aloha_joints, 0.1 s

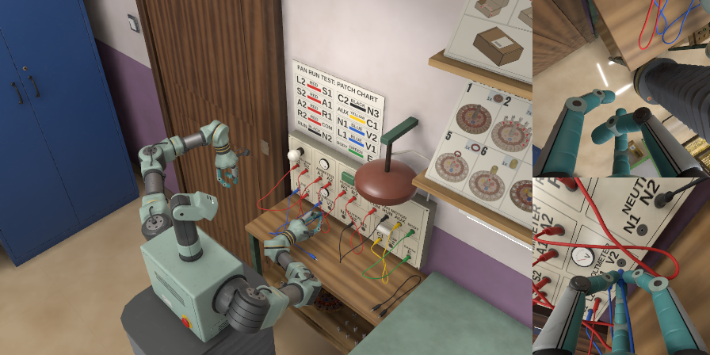R joints 52 -6 -88 66 -14 -90 -53, 662 109 91, 100 -1 1, 1 0 -100, 6, tips 0 -11 146, 9 6 146, -9 5 146. L joints 101 65 -100 81 -105 105 -107, 502 433 180, 0 -25 -97, 1 -97 25, 29, tips 0 -29 103, 16 -9 146, -17 -10 146. Torso joints 350. Base. Camera -453 -952 1551, 49 60 -63, 74 -67 -7
[1.767, 1.129, -1.743, 1.408, -1.832, 1.837, -1.869, 0.20, 0.000, -0.029, 0.103, 0.016, -0.009, 0.146, -0.017, -0.010, 0.146, 0.915, -0.111, -1.536, 1.144, -0.236, -1.565, -0.932, 0.04, 0.000, -0.011, 0.146, 0.009, 0.006, 0.146, -0.009, 0.005, 0.146, 0.350, 0.000, 0.000, 0.000]

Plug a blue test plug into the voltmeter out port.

[1.765, 1.133, -1.744, 1.401, -1.825, 1.836, -1.906, 0.20, 0.000, -0.029, 0.103, 0.016, -0.009, 0.147, -0.017, -0.010, 0.146, 0.921, -0.115, -1.538, 1.124, -0.236, -1.550, -0.929, 0.13, 0.000, 0.010, 0.132, -0.019, -0.011, 0.123, 0.018, -0.011, 0.124, 0.350, 0.000, 0.000, 0.000]
